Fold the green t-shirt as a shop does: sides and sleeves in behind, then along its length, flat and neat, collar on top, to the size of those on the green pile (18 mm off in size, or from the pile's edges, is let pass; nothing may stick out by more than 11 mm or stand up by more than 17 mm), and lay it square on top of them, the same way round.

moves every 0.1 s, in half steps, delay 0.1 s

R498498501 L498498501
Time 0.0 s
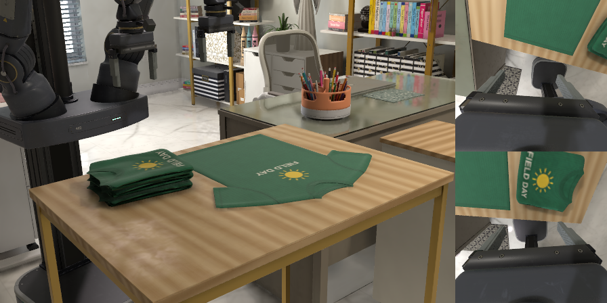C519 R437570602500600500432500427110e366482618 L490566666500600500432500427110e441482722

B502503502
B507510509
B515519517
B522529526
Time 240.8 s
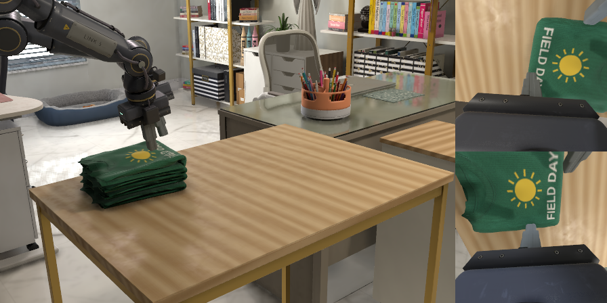C519 R455602559506597523583482553000e394508505 L456604591529595485418516444000e370530565

R550504531505504504500e537556520 L512504479494500495500
R543506528505504504500e533556518 L510502480492500496500
R535506524505504504500 L509502481492500496500
R526508518505506504500 L507504485494500495500
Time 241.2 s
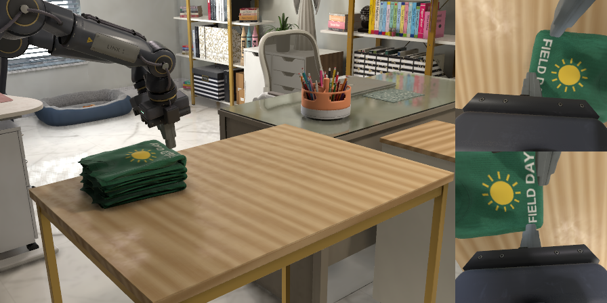C519 R464604565504596526585483550000e401518508 L458605587532593480419516444000e370532565

R517508513 L505506486
R510512507 L502508489
R508514507 L500512490
R505516504 L500514493
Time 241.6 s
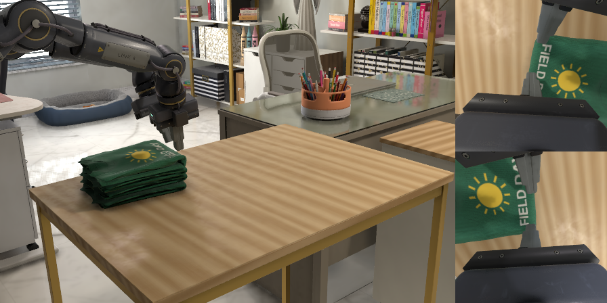C519 R467606567503596527586483548000e404522509 L459607585533592479419516443000e371532565

R502518503 L498514494
R500518500 L498514497
R497518500 L498514497
R496518498 L496516498
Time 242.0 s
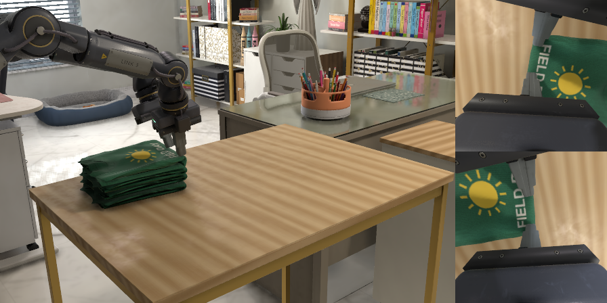C519 R468610568504596527586483548000e405526509 L460611584533592479419516443000e371534565

R496518498 L496516498
R495518496 L494516499
R496516498 L496512498
R496512498 L496510498
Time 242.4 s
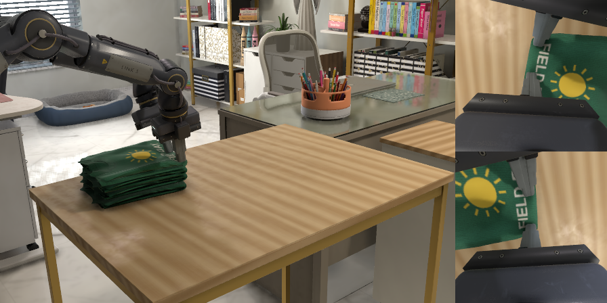C519 R468614568504596527586483548000e406527510 L459614584533592479419516443000e372535565

R496506498 L496506498
R495504496
R496504498 L496500498
R496504498
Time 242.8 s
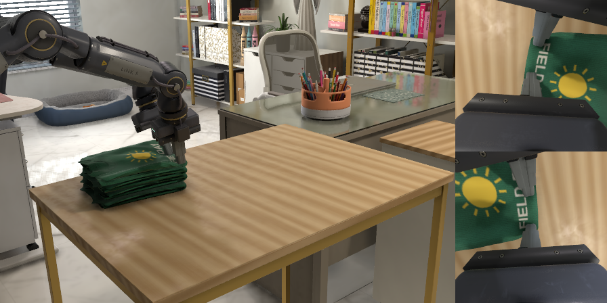C519 R468615568504596528586483548000e406527510 L459615584534592479419517443000e372535565

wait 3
R496502498 L497498500
R496500498 L497496500
R496496498 L497492500
R496492498 L499488498
R496486498 L499484498e504504495
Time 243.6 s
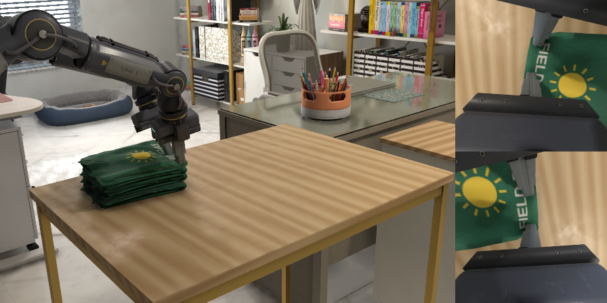C519 R467614567504596528586483548000e406527510 L459614584533592479419516443000e371534565

R496482498 L497480500
R499480498 L496480498
R497478500 L496478501501500502500
R496476498 L491478504504500502500
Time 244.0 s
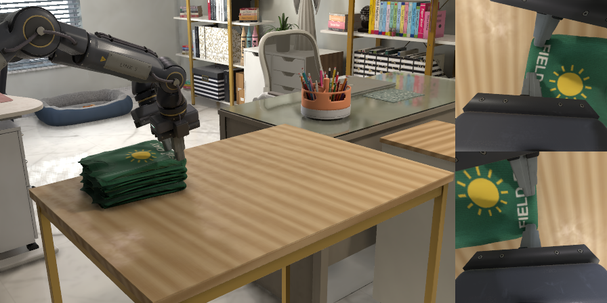C519 R467612567504596527586483548000e405526509 L459611584534592479419517443000e371533564

R496474498 L487474509507500502500
R495472496 L482472516507500502500
R495474496 L478474521507500502500
R495476496500500497500 L477476522507500502500
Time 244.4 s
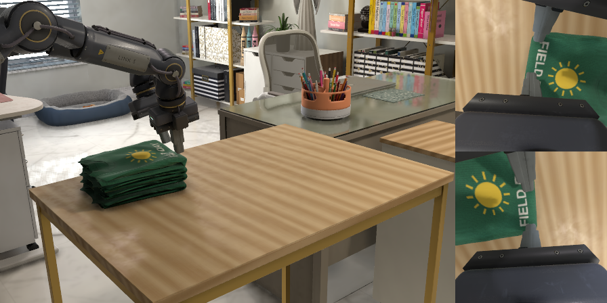C519 R467607567504596528586483548000e404523508 L457606585532593482419517444000e370529563

R493480498 L477480519510500503500
R492484499499500496500 L475482520511500502500
R490486500498502494500 L474484522511498502500
R488486501498502494500 L472486526510498503500
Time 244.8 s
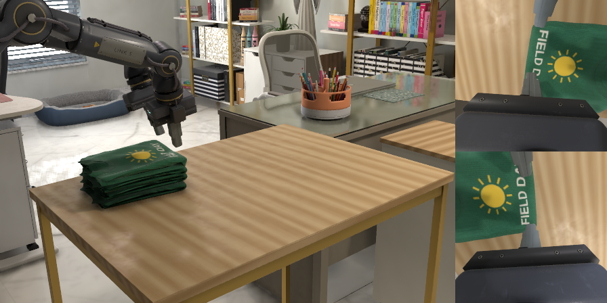C519 R466603567506596527586481548000e401518508 L452602591530595489419520445000e367522561

R487486499498500494500 L472488526510500503500
R488490501500500493500e478488511 L473490524511500502500
R488492501500502493500e481490511 L475492520508500501500
R490494503 L479494518506498501500
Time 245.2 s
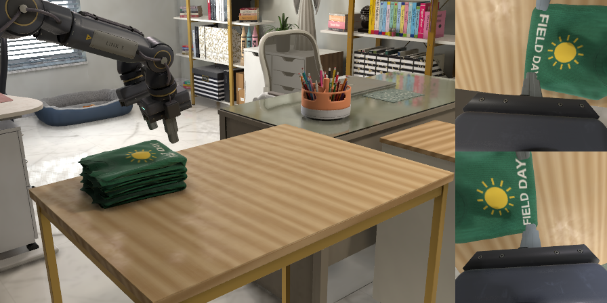C519 R464600567511596526585477547000e397515509 L446600596529596496419522446000e365518560

R491496501498500497500 L483496515506498501500
hold
L496498501
hold
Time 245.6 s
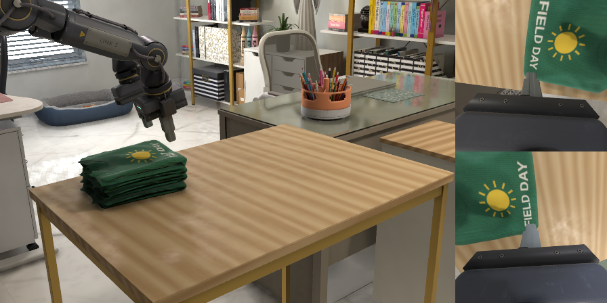C519 R462600568513596525585476547000e396514510 L444599598528596499419523446000e364516560

hold
R494498495500500500510 L494498495500500500510
R489496491500500500508 L487496492500500500509
R481494487 L479494488501500502500e497488485
R475494483498500501510 L474496484501502502510e494484482
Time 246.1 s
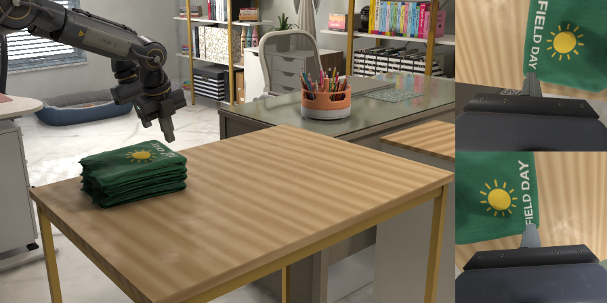C519 R461600567513596525585476547000e394512509 L443599598528596499419523446000e363514558

R467494479 L466498480500502503500
R465494476496500501500 L462496478500500503503
R462494475 L460496479502500503500
R462496475496500501505 L461496477502500503500
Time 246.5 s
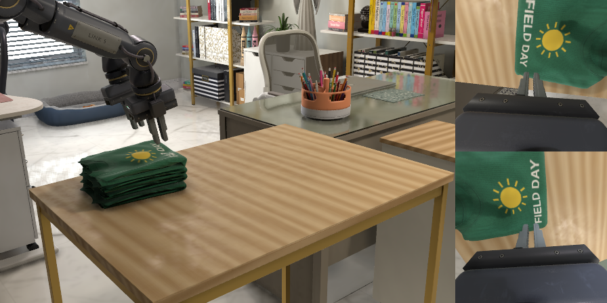C519 R455599562512597523585478548010e390506507 L436599594526597500418522447013e360508554

R464498474 L461498477501500504503
R464498474496500501503 L460498479501500504506
R464500477496500501500 L460500479501500504500
R464500477494500502503 L462500478502500506500
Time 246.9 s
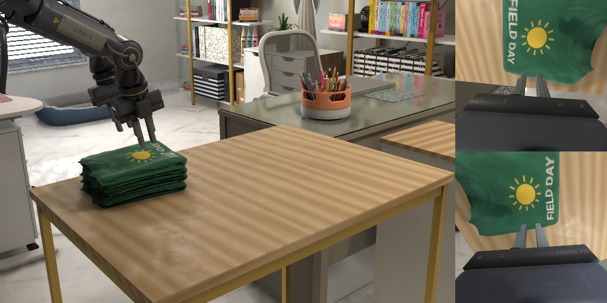C519 R448599558512597521585479548018e387502505 L429599590524597501418521447019e357504551

R462502475494498502500e477488502 L462504478502502506500e491488477
R464504474494498502503e477488502 L462504478502502506505
R462506475494500502500e480490500 L460506479502500506500
R465508476493500500503 L462506478502500506503
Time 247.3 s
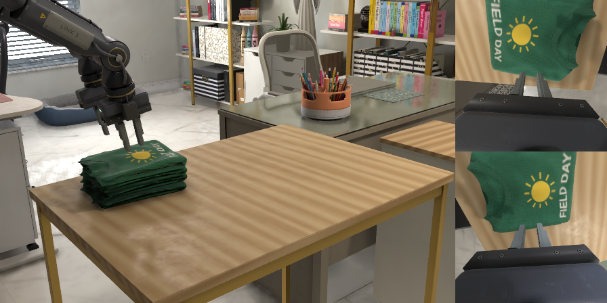C519 R440600552510598517585482550024e381497504 L420599585520598502416518448024e353500546

R466508478494500502500 L464508482502500506500
R470506482494500502503 L471506484501500504503
R478504487 L478506487501500504500
R486504491 L483504490
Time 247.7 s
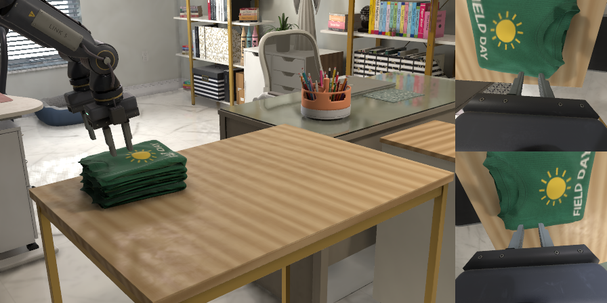C519 R434601549509599513585485550030e378496503 L414601582516599503416515448030e351498544

hold
R496500498
hold
hold
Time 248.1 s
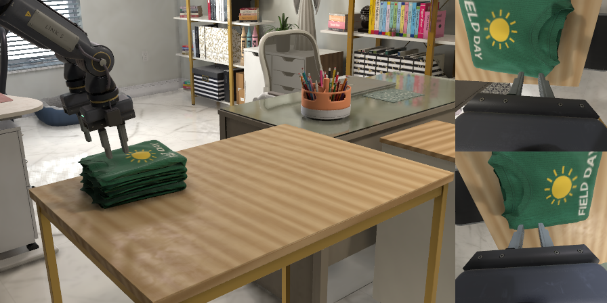C519 R433602547509599512585486550030e377495503 L412602581515599503416514448030e351497543

R495494496500500500513 L495494496500500500513
R491490494499500498526 L489490495500500500526
R486484488 L482484493
R483478483499500498539 L478480494502500499539
R479472478 L471474491
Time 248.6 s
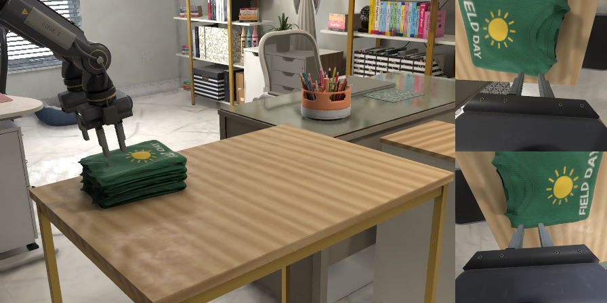C519 R431600546510599512585485550033e376494502 L410600580515599503416514448033e349496543

R475472476499500498534 L466470490503500500534
R474470472500500497500 L463470490503500500500
R476470470500500497519 L461472491502500499519
R476472470500500497500 L462474493503500498500e465478486
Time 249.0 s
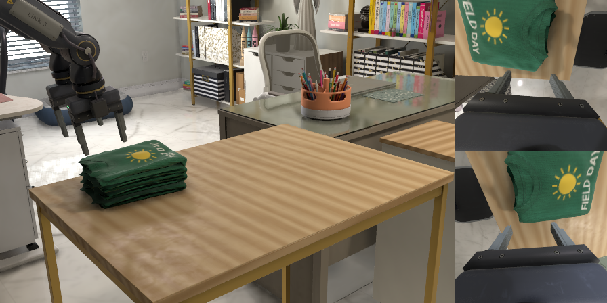C519 R426594541512599512585484550088e370487494 L403594578515599505416516448088e340489540

R473474470499500496513 L461474491503500498513e464478482
R475478469 L460476492
R476478468499500496500 L459476495504500499500
R475478466e472482468 L459478495504500499500
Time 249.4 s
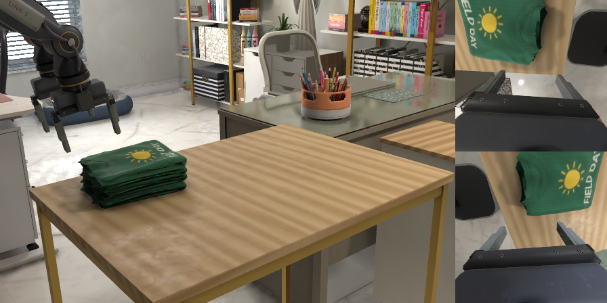C519 R421589534514598512584482550108e364482487 L395589577517598506416518449108e331484537

R476478463500500497500 L459478495503500498500
R476480463499500496500 L456480497503498498500
R478480464499500496500 L457480499
R479480461499500496500 L457482499503500498500
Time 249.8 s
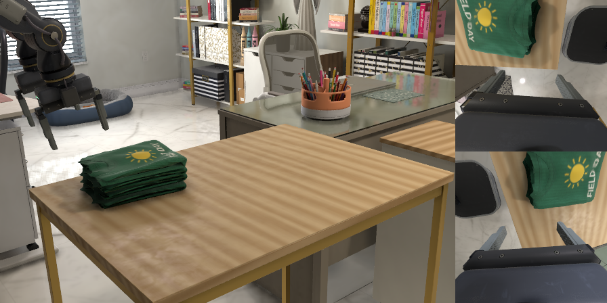C519 R417585528517598512584480551108e360480481 L388585576518598509416520449108e324481536

R481482460500500497500 L456482500
R481486464500500497500 L459484498504500499500
R485488469500500497500 L466488500504500499500
R489492478 L476492500
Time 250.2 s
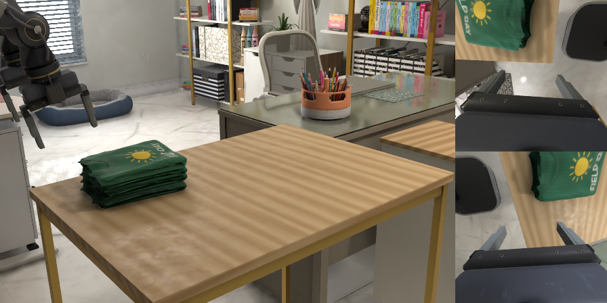C519 R413581520519597512583477550108e355476470 L378581576520597512417523449108e312478536

R491494484499500498500 L481494501
hold
R496498495 L494498499
hold
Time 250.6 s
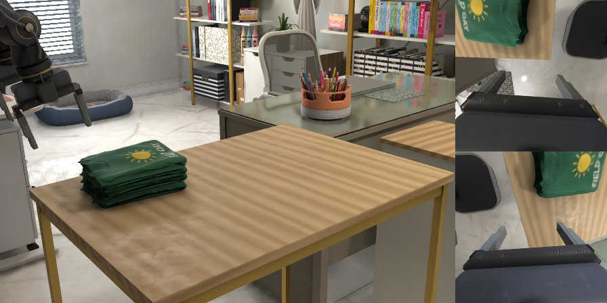C519 R412580517520597512583477551108e354476467 L375581577520597512417523450108e310477536

hold
hold
hold
hold
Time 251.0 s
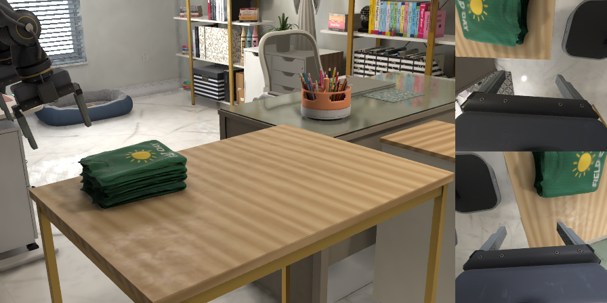C519 R412580517520597512583477551108e354476467 L375581577520597512417523450108e310477536

hold
hold
hold
hold
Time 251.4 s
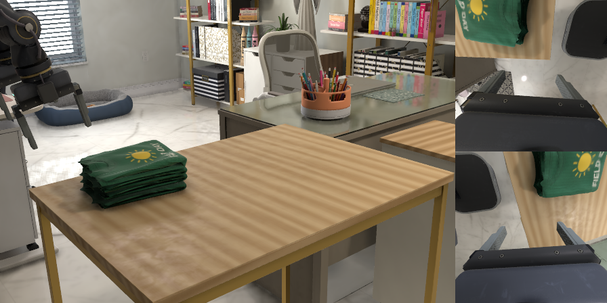C519 R412580517520597512583477551108e354476467 L375581577520597512417523450108e310477536

done
